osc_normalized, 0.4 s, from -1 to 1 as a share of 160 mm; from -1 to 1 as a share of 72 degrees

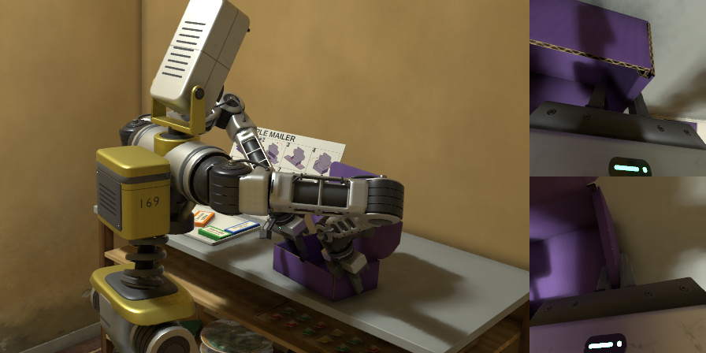R 459 -170 23, 49 4 -87, 6 -100 -1, 9. L 443 50 39, 46 -1 -89, -5 100 -4, 32. Base. Camera -667 -1367 768, 55 79 -28, 83 -56 5

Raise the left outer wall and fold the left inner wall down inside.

[0.000, 0.000, 0.000, 0.000, 0.000, 0.000, 1.00, -0.001, 0.035, -0.007, 0.022, -0.027, 0.010, 1.00, 0.000, 0.000, 0.000]
